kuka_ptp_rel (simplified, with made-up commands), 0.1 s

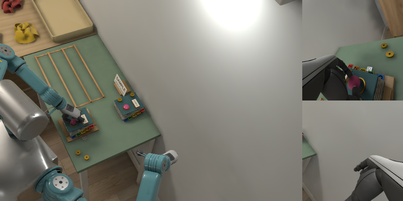R joints 74 83 -51 115 -107 77 -144, 467 -413 334, 0 0 -100, 100 -9 0, 72, tips 15 -12 123, 16 106 124, 6 44 74. L joints 84 52 -114 124 34 -38 48, 388 130 83, 0 0 -100, -65 76 0, 16, tips 17 -25 106, 18 -67 108, 7 -45 65. Torso joints 332. Base. Camera -103 -664 1665, 47 33 -82, 70 -70 12

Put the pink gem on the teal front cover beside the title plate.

R: GRIP(71.5)
L: PTP_REL {A1 -0.37, A2 -0.10, A3 0.03, A4 -0.27, A5 -0.33, A6 0.14, A7 0.07}
L: GRIP(11.2)
